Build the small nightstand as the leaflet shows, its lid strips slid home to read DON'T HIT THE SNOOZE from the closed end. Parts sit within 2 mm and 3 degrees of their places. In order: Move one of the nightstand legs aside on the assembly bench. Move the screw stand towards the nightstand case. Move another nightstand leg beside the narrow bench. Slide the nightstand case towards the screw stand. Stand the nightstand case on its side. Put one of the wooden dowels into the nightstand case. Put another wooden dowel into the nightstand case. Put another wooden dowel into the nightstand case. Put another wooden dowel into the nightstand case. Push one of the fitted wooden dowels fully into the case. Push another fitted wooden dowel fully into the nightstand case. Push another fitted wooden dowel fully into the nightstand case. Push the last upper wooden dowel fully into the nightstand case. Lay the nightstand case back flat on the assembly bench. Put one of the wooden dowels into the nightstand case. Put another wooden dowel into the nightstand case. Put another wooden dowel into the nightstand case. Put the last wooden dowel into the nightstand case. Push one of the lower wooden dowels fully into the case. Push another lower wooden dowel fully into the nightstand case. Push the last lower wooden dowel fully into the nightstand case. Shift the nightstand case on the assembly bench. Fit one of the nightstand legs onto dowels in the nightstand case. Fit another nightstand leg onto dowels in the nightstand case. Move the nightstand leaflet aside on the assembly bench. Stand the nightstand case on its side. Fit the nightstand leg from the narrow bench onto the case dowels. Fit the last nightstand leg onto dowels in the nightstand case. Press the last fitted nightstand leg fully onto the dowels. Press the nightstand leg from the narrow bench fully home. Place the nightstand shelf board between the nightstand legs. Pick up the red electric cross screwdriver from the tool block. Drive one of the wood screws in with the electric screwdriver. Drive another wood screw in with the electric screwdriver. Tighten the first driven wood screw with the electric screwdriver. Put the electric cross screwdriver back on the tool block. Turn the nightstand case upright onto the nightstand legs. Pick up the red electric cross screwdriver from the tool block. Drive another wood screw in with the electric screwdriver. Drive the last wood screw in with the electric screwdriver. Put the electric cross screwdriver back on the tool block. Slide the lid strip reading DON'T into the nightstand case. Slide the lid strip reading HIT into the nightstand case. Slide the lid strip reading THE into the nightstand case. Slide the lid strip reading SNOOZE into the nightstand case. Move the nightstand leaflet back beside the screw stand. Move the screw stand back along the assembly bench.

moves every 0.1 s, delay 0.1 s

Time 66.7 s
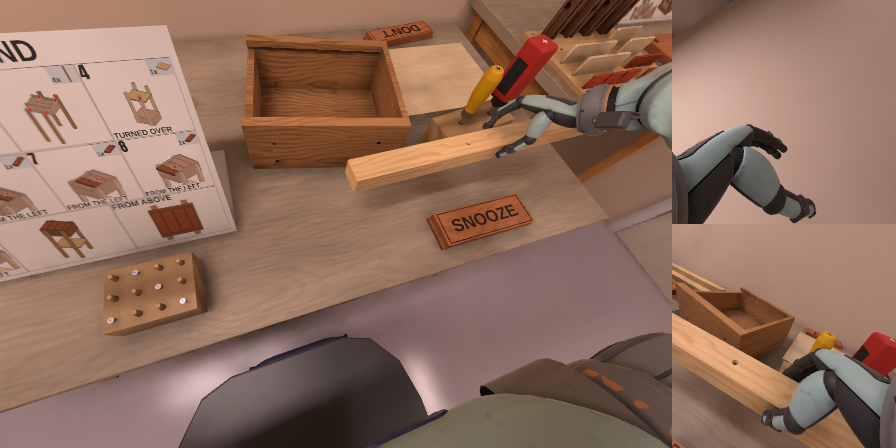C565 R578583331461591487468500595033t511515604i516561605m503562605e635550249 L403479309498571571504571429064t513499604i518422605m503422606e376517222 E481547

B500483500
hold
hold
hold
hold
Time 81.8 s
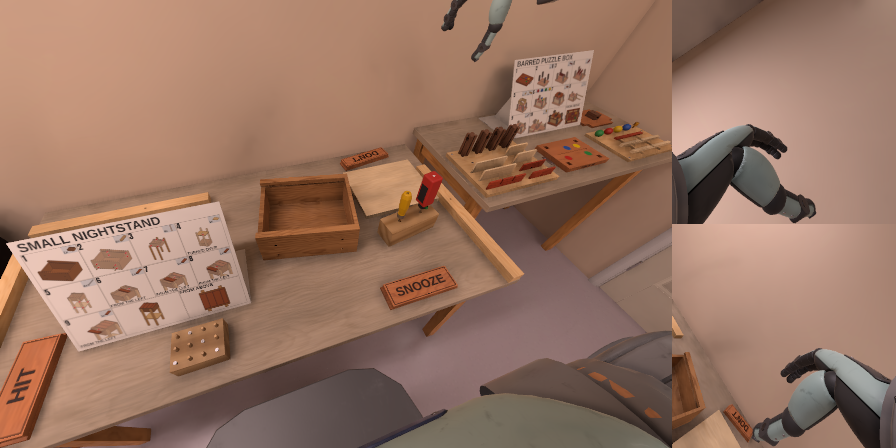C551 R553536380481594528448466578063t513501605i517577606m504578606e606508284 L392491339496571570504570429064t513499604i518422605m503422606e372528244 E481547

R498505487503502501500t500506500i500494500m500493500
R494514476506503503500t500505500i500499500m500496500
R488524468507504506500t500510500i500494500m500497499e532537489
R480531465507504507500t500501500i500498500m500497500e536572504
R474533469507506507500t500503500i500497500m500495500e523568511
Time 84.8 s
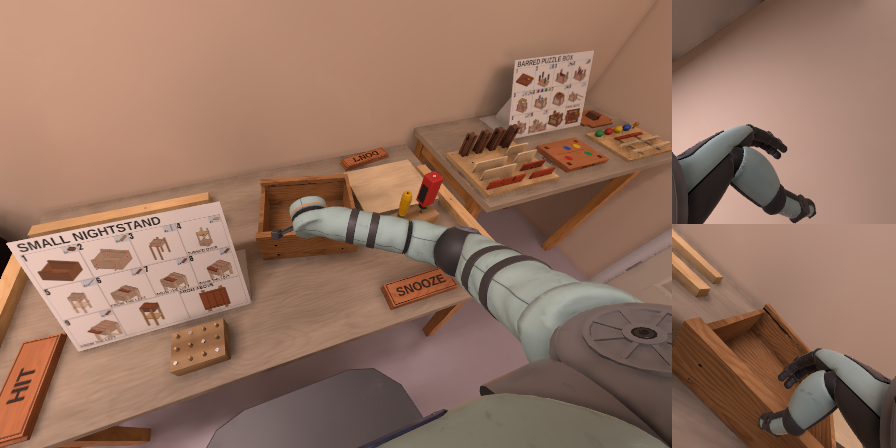C551 R481644364499600508488492599044t513511604i518568605m504567606e556597313 L392491339496571570505571429064t513499604i518422605m503422606e373527243 E481547

hold
hold
R502498500
R503498501
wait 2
R501499500
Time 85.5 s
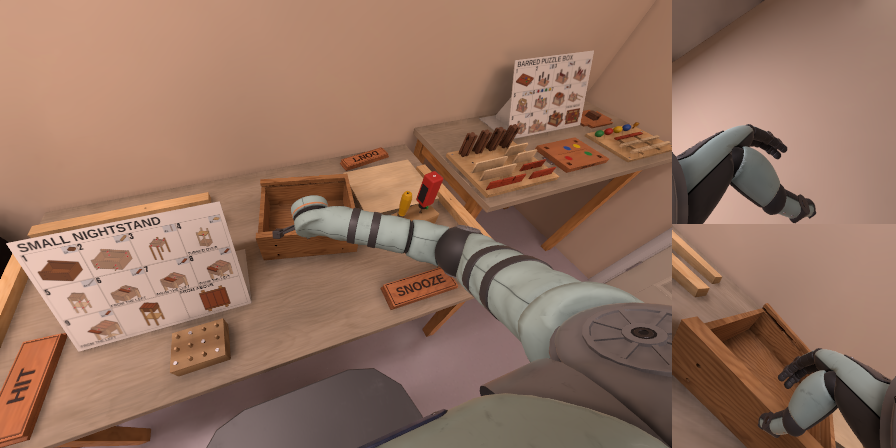C551 R482644365499600508488492599044t513511604i518568605m504567606e556597313 L392491339496571570504571429064t513499604i518422605m503422606e373527243 E481547

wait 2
R502498500
R502499501
R502499501
R502499500
R502499500
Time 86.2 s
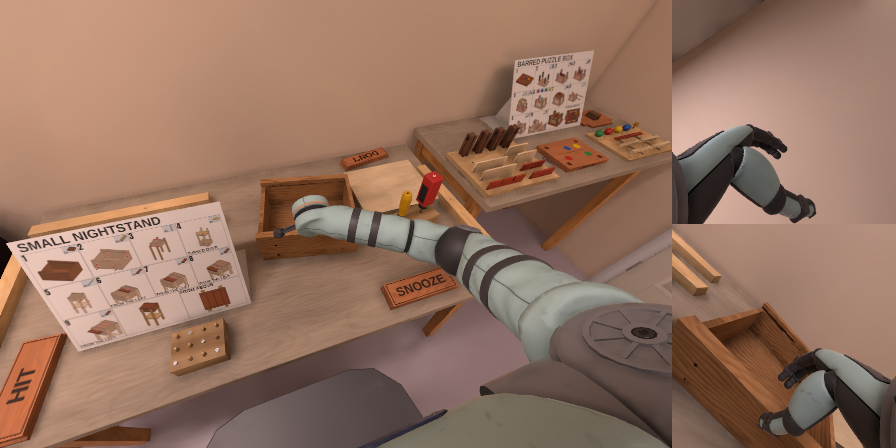C551 R482645365499600508488492599044t513511604i518568605m504567606e556597313 L392491339496571570504571429064t513499604i518422605m503422606e373527243 E481547

hold
hold
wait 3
R501510500
R501520501
R501522501
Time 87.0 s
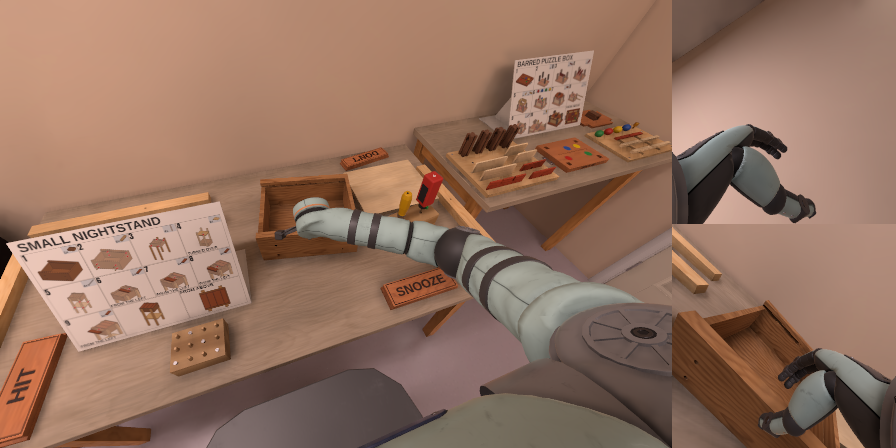C551 R482649366499600508488492599044t513511604i518568605m504567606e556598312 L392491339496571570504571429064t513499604i518422605m503422606e373527243 E481547

R500519501
R501514501
R501509500
R501504499
hold
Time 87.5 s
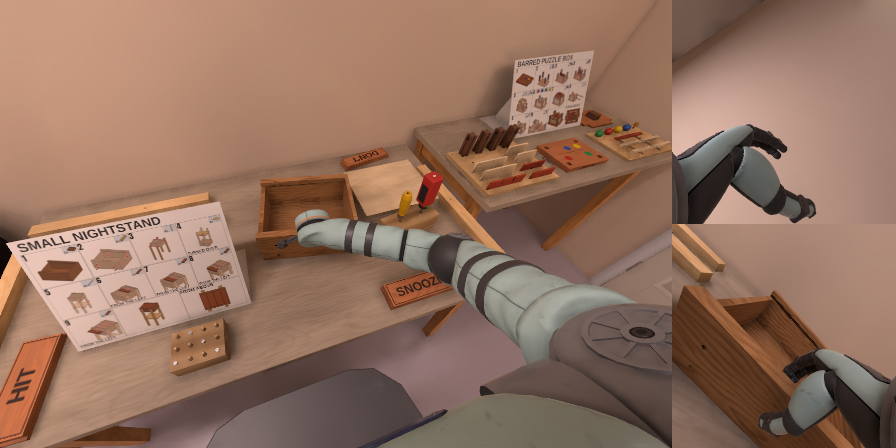C551 R482657366499600508488492599044t513511604i518568605m504567606e554600311 L392491339496571570504571429064t513499604i518422605m503422606e373527243 E481547

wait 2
Rt500506500i500495500m500495500
hold
Ri500495500m500494500
Rt500504500i500495500m500494500
Rt500504500i500495500m500494500
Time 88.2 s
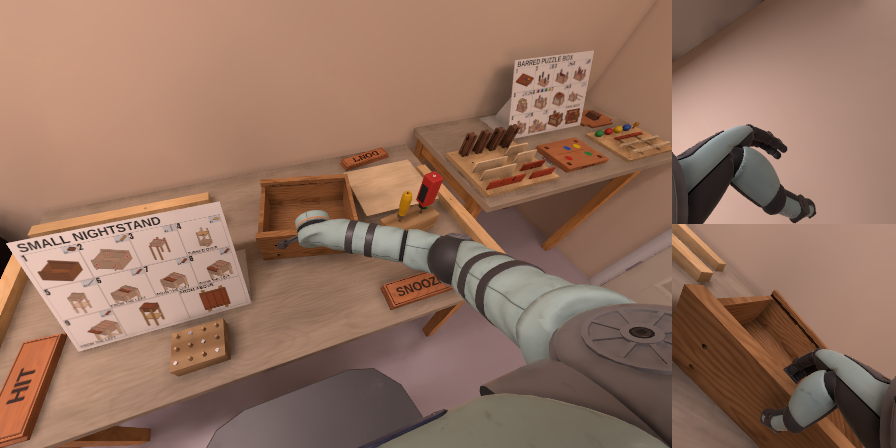C551 R482657366499600508488492599034t513516604i518563605m504562606e554600311 L392491339496571570504571429064t513499604i518422605m503422606e373527243 E481547

Rt500504500i500495500m500494500
Rt500504500i500495500m500494500
Rt500504500i500495500m500494500
Rt500504500i500495500m500494500
R501499499t500505500i500495500m500499499
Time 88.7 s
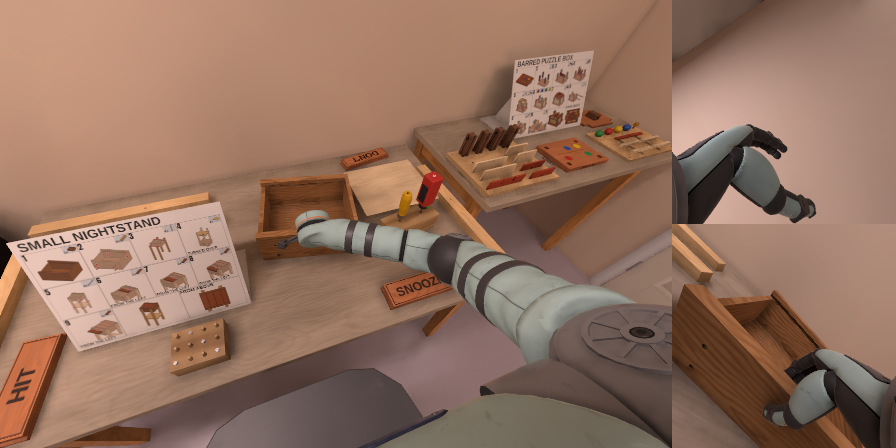C551 R482657367499600508488492599019t513522605i518554605m504553606e554600311 L392491339496571570504571429064t513499604i518422605m503422606e373527243 E481547

Rt500505500
Rt500508498i500495498m500494498
Rt502523491i499484494m500488496
Rt505536481i498475488m500483493
Rt505538478i498473486m500483491
Rt505539477i498473485m501482491
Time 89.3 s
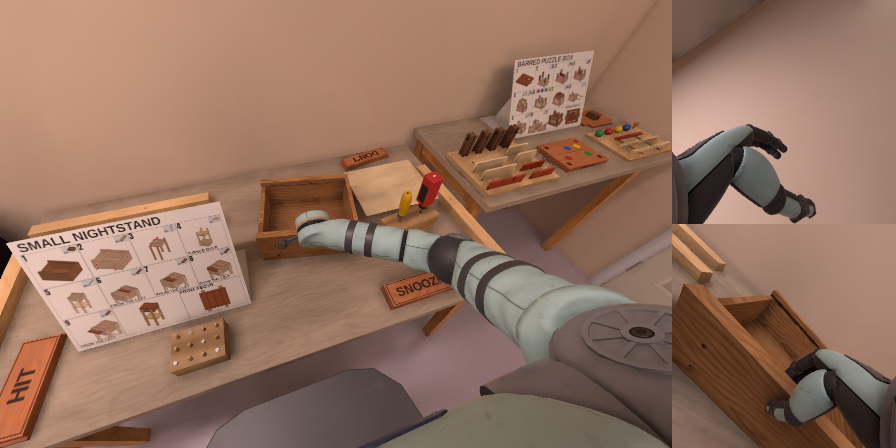C551 R482657366499600508488492599013t513525604i519552605m503552606e554600311 L392491339496571570505571429064t513499604i518422605m503422606e373527243 E481547

hold
hold
Ri499473486m504482491
R501498497
R501498493500501500500
R500498486e502502498
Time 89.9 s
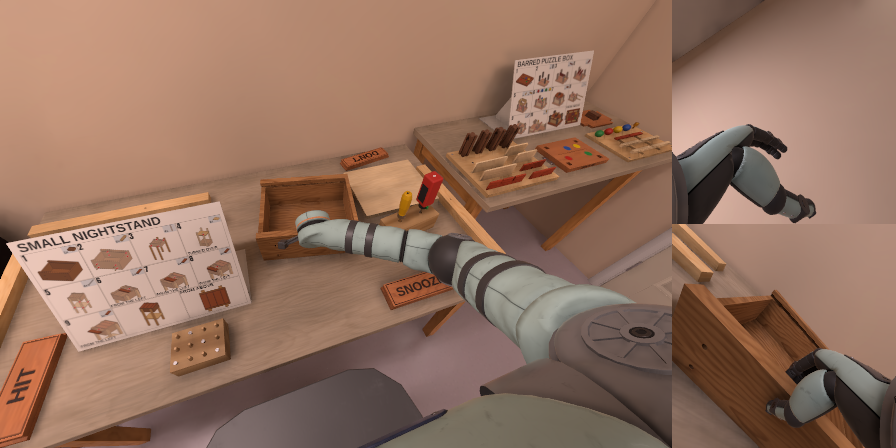C551 R482657366499600508488492599013t513526604i517552605m506552606e554600311 L392491339496571570504571429064t513499604i518422605m503422606e373527243 E481547

R500498477500501500500
R502498469t505537479i499471485m497480490
R504498465
R507498465499498500500
R510498466499497500500e516508490
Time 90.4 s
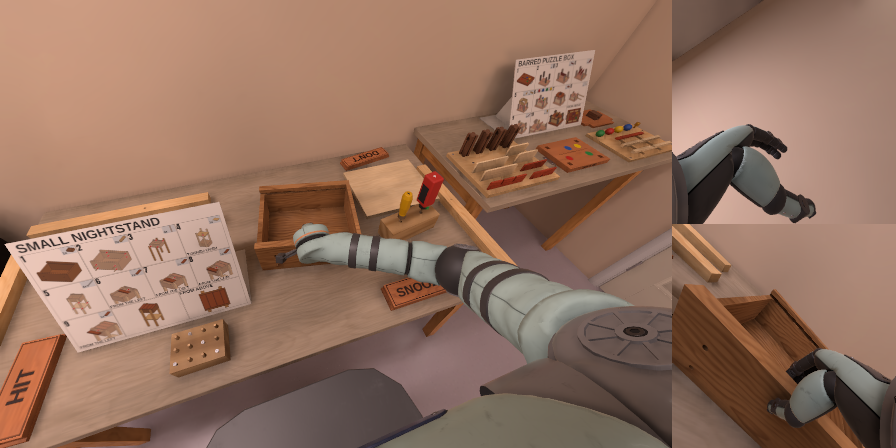C551 R483657353499600509489491599013t511527604i517552606m499553606e560605305 L392491338496571570504571429064t513499604i518422605m503422606e373527242 E481547

R511499467500497500500e517507490
R511498466500497500500e516507489
R512498466499498500500e516507488
R512498466499498500500
R511498465499498500500
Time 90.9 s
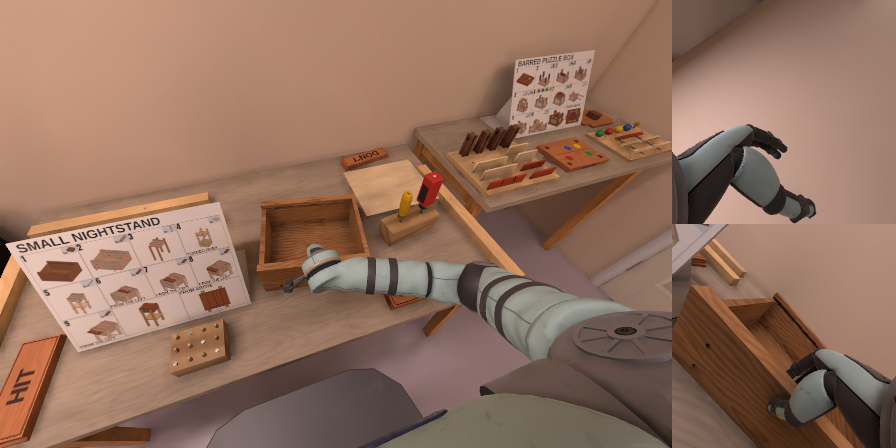C551 R489657337498600509483491598013t512527604i517553606m499552606e569609298 L392491339496571570504570429064t513499604i518422605m503422606e373527242 E481547

R511498465499498500500
R511498466500498500500e513506486
R512498466500498500500i500471484m505480489e512505487
R511498467499498500500e511506486
R510498469e510506485
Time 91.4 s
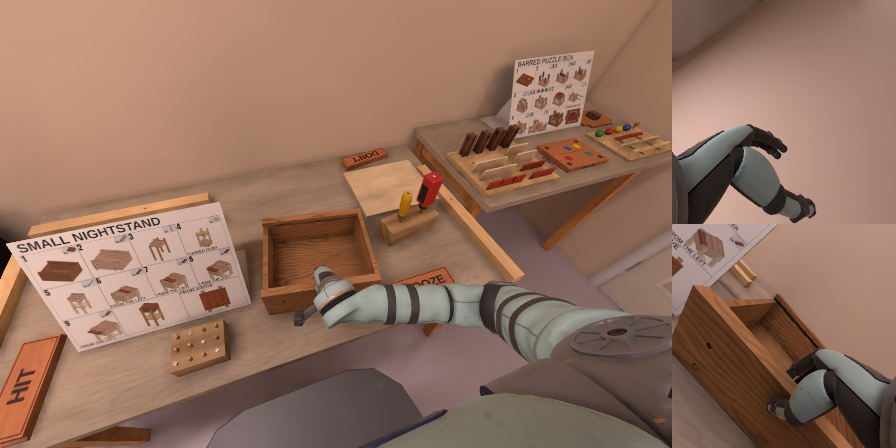C551 R494657322498600509479491597013t513527604i517553606m501552606e575612292 L392491339496571570504570429064t513499604i518422605m503422606e373527243 E481547

R508498476499499500500t503536479m500481490
R504498486
hold
R501498497t505537479m505480489
hold
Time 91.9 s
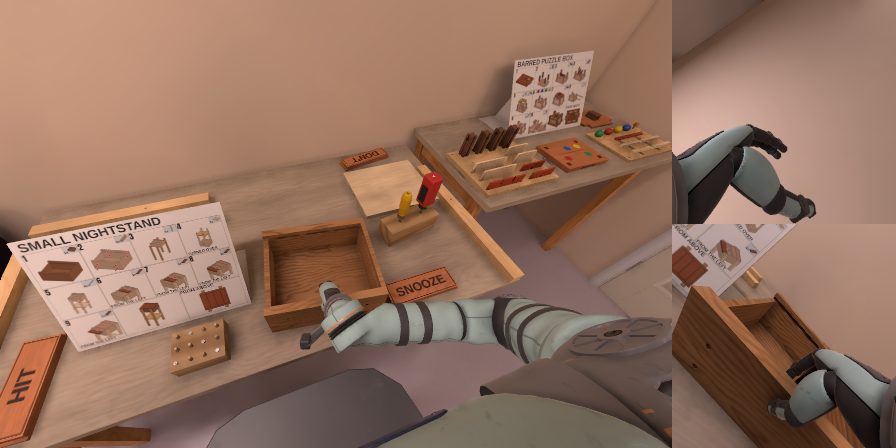C551 R496657314498600508478492597013t512526604i517552605m499552606e578614288 L392491339496571570504571429064t513499604i518422605m503422606e373528243 E481547

R501499499500500500500
hold
Rm502481491
hold
Rt501525490i500482493m501488495 Lt500495500i500504500m500504500
Rt500505499i500497499m500498499 Lt500489500i500510500m500510500
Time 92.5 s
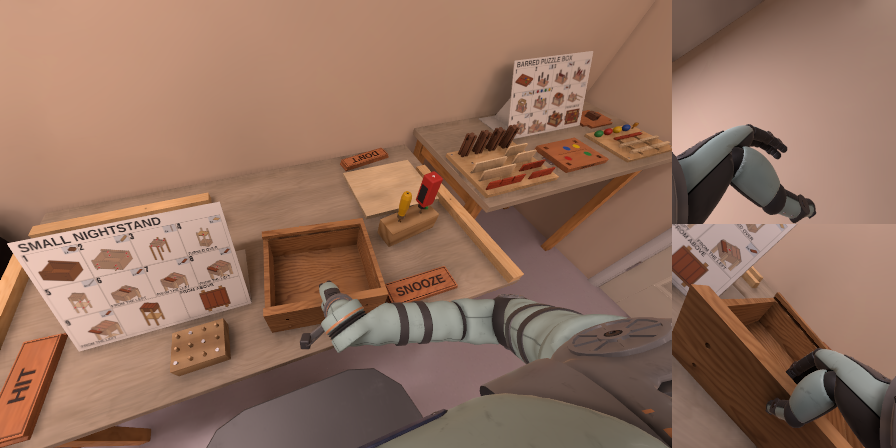C551 R496657314498600508478492597013t513526604i517552605m503551606e578614288 L392491339496571570504571429064t513499604i518422605m503422606e373528244 E481547

Rt500499500i499501500m500501500 Lt500494500i500510500m500511500
Ri499502500m500502500 Lt500495500i500504500m500505500
Rt500499499m500502499 Li500501500
Rt500498499i500502499m500502499 Lt500487499i500507499m500503499
Rt500494500i500507500m500507499 Lt500498500i500502500m500502500
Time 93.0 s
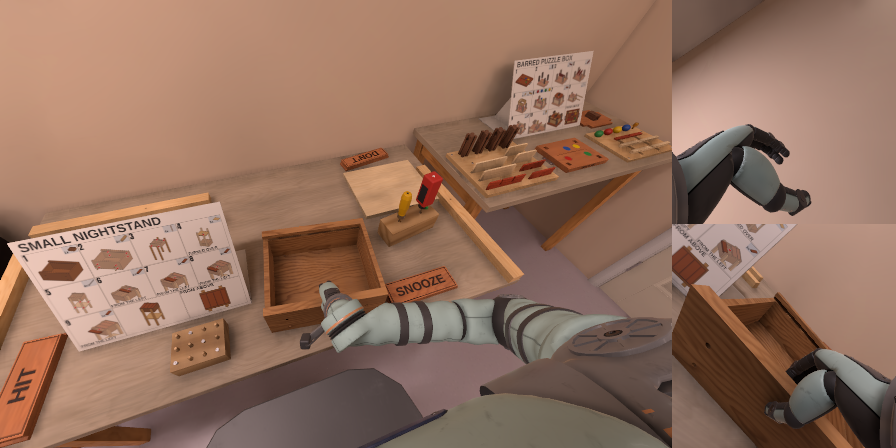C551 R496657314498600508478492597018t513523604i517555606m502554606e578614288 L392491339496571570504571429046t513490604i518432605m503432606e373528244 E481547

R501498500t500489500i500513499m501511499 Lm500501500
Rt500489501i500512500m501512500
Ri501506500
Rt500497500m500503500
hold
